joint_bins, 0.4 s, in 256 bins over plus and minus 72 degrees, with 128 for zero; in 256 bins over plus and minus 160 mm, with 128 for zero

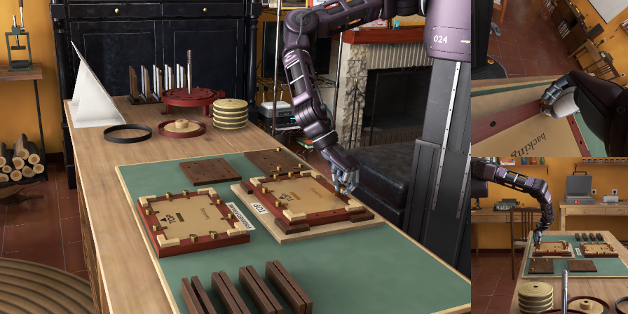R joints 73 37 -121 84 -50 33 91, 413 -98 65, 1 -1 -100, -23 97 -1, 7, tips 13 27 105, 20 47 105, 5 46 105, -9 35 49, -18 35 45. Torso joints 852. Base. Camera 1423 482 568, -68 -64 -35, -69 72 2

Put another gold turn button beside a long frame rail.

126 127 129 126 129 128 126 0 128 128 128 128 128 128 128 128 128 128 128 128 128 128 128 128 128 128 128
